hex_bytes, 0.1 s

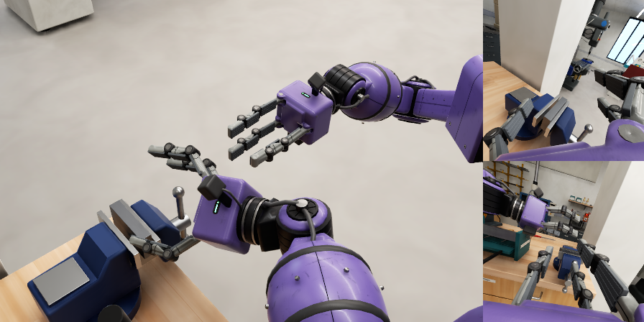R 14 564 641, -74 4 -67, -67 -5 74, 44. L -137 553 514, -88 20 42, 27 -51 82, 119. Camera 1700, 0 68 73, 100 0 0

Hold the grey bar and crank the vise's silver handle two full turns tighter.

7528248407F982681CA857E981484B9248147EC120
